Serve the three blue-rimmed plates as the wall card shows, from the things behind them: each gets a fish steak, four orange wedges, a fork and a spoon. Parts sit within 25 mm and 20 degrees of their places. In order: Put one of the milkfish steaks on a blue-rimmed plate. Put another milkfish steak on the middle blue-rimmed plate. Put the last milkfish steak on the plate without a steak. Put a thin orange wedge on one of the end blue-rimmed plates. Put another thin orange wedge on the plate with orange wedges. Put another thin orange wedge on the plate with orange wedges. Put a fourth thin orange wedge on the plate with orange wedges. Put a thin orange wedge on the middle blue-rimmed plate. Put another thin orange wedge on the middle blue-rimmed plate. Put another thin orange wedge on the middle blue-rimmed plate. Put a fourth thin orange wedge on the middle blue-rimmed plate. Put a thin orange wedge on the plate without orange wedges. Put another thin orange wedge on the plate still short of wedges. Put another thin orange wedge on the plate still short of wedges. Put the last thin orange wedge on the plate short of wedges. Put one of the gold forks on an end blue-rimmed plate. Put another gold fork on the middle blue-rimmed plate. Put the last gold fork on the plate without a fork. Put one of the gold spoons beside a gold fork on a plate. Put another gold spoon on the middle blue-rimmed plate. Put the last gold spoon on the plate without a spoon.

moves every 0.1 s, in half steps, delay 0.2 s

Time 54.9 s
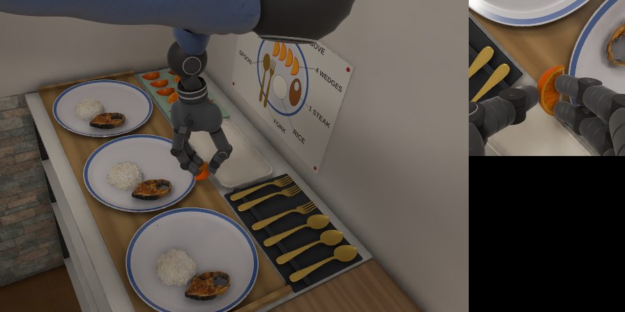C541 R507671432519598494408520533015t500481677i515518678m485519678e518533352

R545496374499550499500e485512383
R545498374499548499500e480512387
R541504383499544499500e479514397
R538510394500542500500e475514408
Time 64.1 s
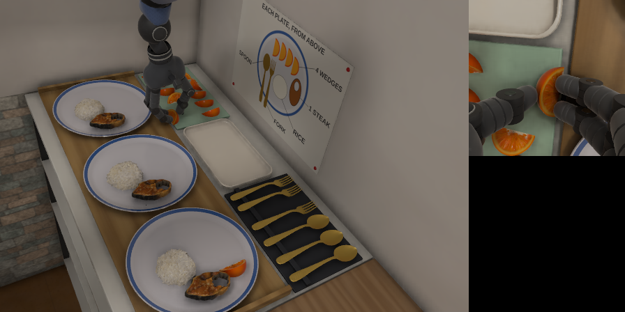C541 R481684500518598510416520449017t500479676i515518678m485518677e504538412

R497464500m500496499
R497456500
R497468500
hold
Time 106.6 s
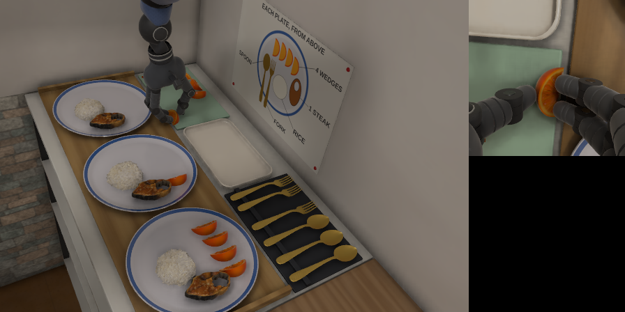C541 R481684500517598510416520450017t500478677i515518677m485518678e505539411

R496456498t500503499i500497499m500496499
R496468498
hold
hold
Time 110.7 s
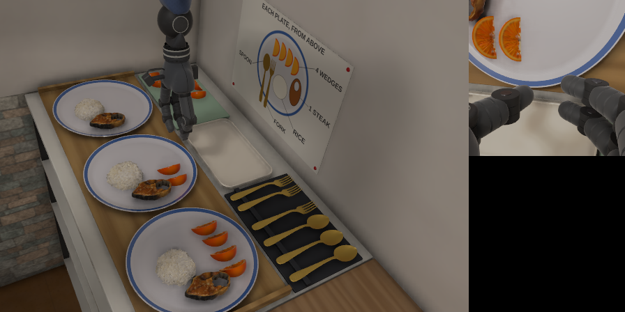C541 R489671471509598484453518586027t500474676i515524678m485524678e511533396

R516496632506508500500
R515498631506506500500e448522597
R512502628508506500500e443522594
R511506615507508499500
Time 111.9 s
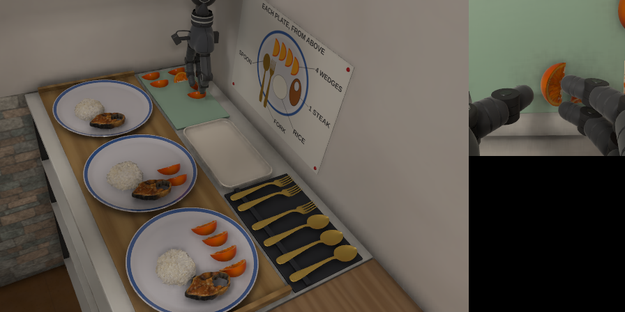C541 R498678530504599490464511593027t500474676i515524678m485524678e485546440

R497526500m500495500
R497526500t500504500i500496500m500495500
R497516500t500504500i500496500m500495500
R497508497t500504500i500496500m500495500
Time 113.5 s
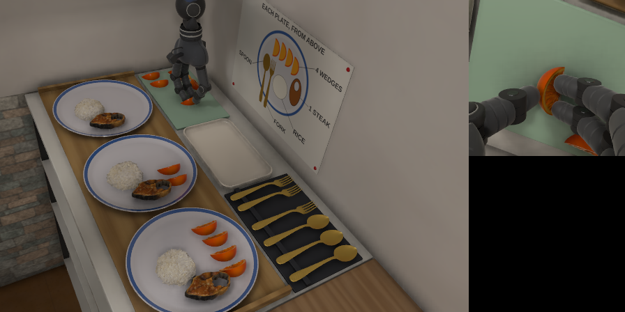C541 R493683521508600494422510562013t500481676i515516677m485516678e492541433

R479500460500422500500e529502457
R478498458500422500500e536526445
R479500457499424501500e532520449
R480500458500434500500e527516453
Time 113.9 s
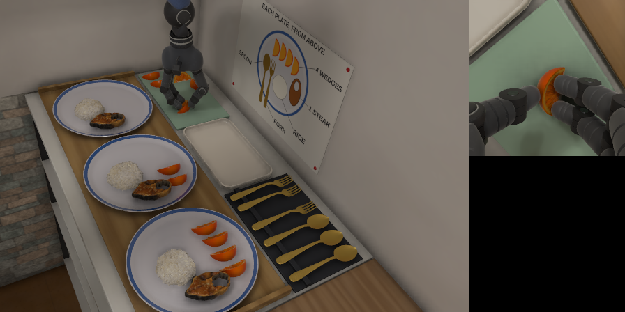C541 R488683512511599499401511508012t500481676i515516677m485516678e497535426

R477500461500446500500m500498499e523514457
R481498468500462500500e515508472
R487498480500476500500
R492500488500488500500m500499500
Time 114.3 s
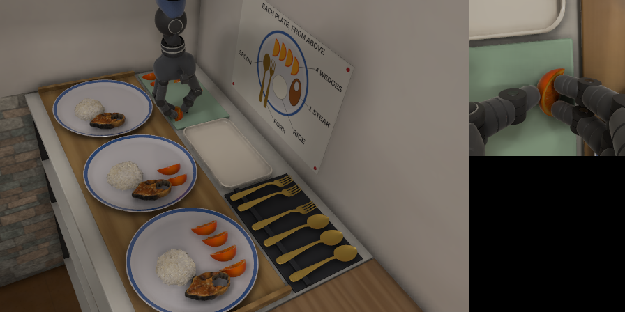C541 R484683503510599504410511459012t500481676i515517677m485516678e503537414

hold
R499498499
hold
hold
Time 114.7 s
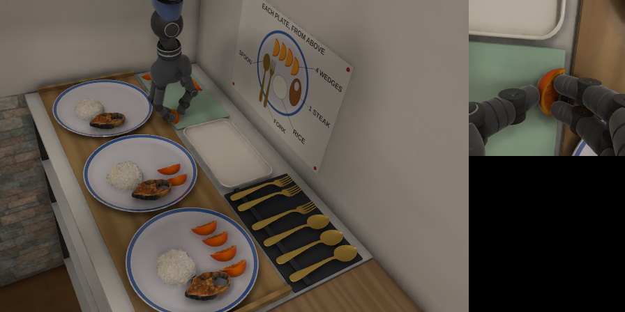C541 R482683501509599506415511448012t500481677i515517677m485515677e504537412

R496500498502502496500t500500499i500501500m500501500
R492502497505502490500t500497500i500505501m500506501
R489502497508502488500t500494500i500507501m500509501
R490502498508502488500t500495500i500507501
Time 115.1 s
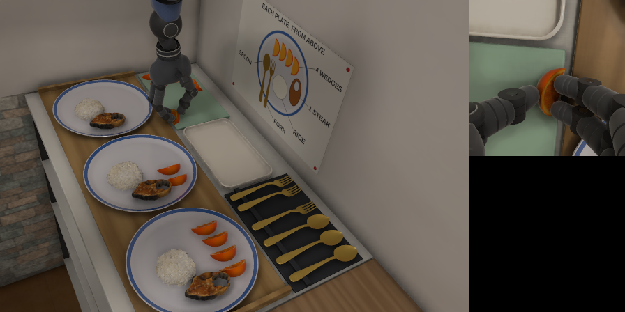C541 R482684501511599506415513449014t500480676i515517677m485516677e504537412

Rt500496500i500504500m500505500
Rt500499500i500504501
Ri500505501m500505501
Rm500505501
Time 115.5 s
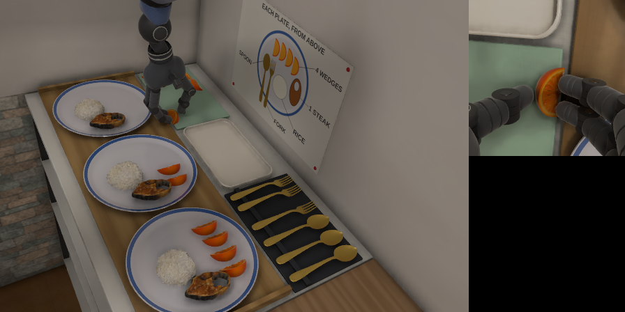C541 R481684500517598510416520450025t500474677i515521677m485522677e504537412

Rt500504500i500499501m500499501
Rt500505500i500497501m500497501
R496500501t500505500i500497501
Rt500505500i500496500m500496500
Rt500501500i500495500m500495500
Rt500501500i500499500m500499500
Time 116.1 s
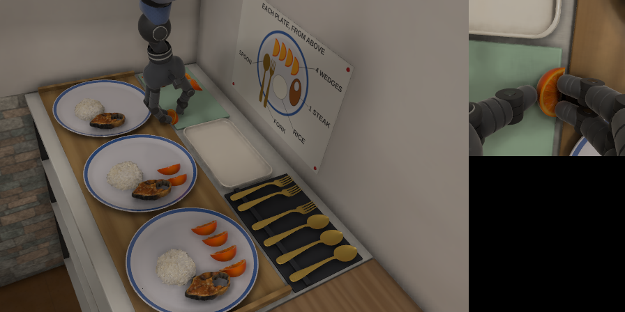C541 R481684500517598510416520450018t500479677i515520678m485520678e504537412

R500498500t500504498i500498499m500498499
R500490500t500506498i500498499
R499480499t500507498i500496499m500497499
R497464500
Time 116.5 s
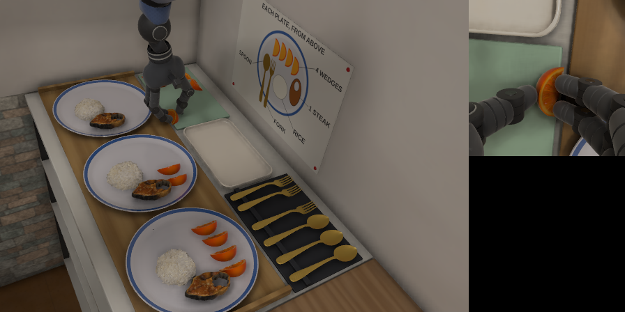C541 R481684501517598510416520450017t500479677i515518678m485518678e504537412

R497454500t500504499m500496499
R497466500i500495498m500495498
hold
hold
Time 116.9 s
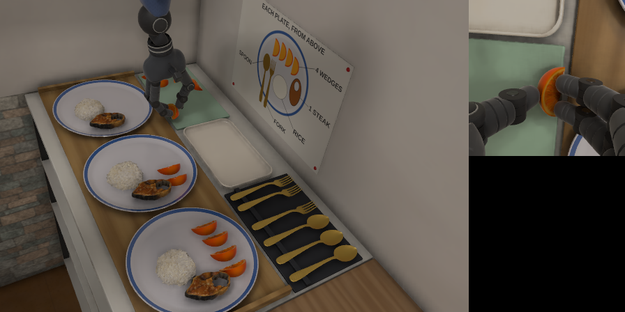C541 R481678501518598510416520450015t500481676i515518679m485519678e505534411

hold
R498484491500510500500
R497470476501524499500
R496468452501546499500
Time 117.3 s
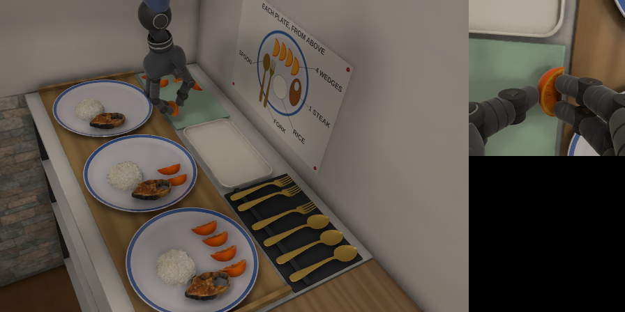C541 R481677501517598510416520450015t500481677i515518678m485518678e505533411

R497476429500568500500e509498481
R498486418499582499500
R498494415499588499500
R498500409497590500500
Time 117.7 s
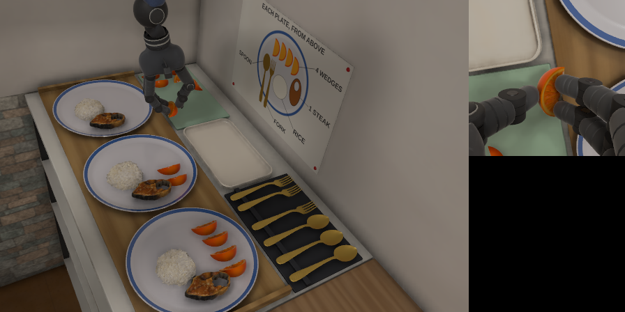C541 R481671490520598505404521481015t500481677i515518678m485518678e507531405

R499500408497590500500
R499504414499586499500
R497510421500578500500e514512460
R497526432499566501500
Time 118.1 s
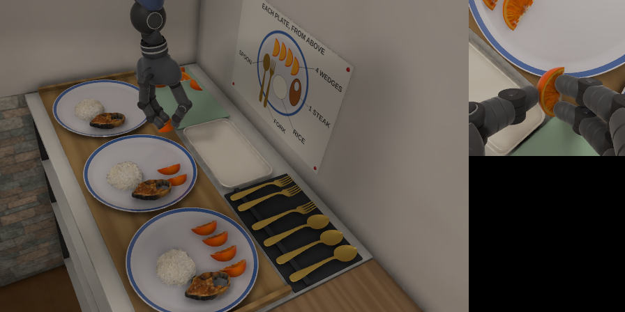C541 R481671471519598491413521544015t500481677i515518678m485518678e511535397

R498540448499552501500
R498544469497530500500
R498536489
R497520497500502500500
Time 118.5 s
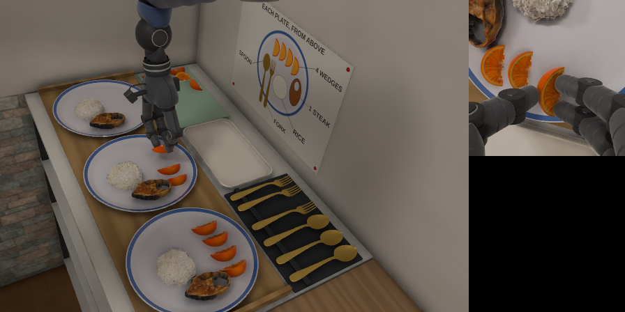C541 R481677456512598483445521581015t500481677i515518678m485518678e513540388

hold
hold
hold
R497496500i500497499m500497499
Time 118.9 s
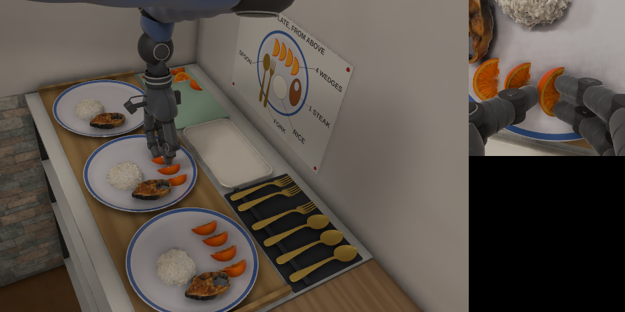C541 R481682455511598482449521584015t500481677i515518678m485518678e513543388

Rt500501500i500499500m500499500
Rt500499500i500501500m500501500
R497496500t500498500i500502500m500502500
Rt500496500i500504500m500504500
Rt500495500i500505500m500505500
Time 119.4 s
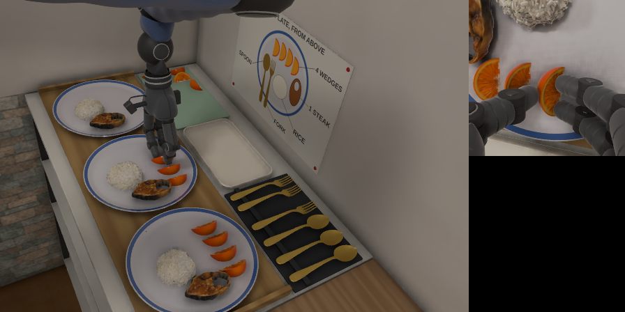C541 R481682455511598482449521584016t500480677i515518678m485519678e513543388

Rm500503500
Rm500502500
R497494500
R497476503
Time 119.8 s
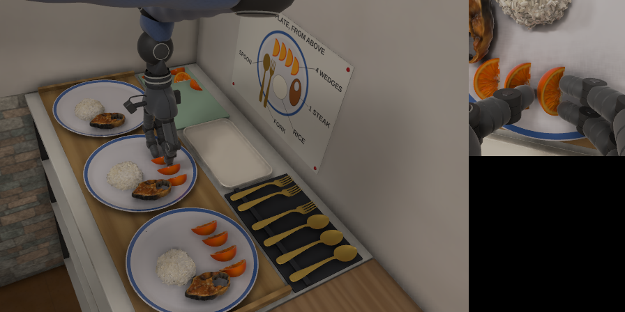C541 R481682455511598482449521584025t500475677i515523678m485523678e513543388

R497456514e500478503
R490448551501502501500
R482452587506502503500
R477470614507504505500
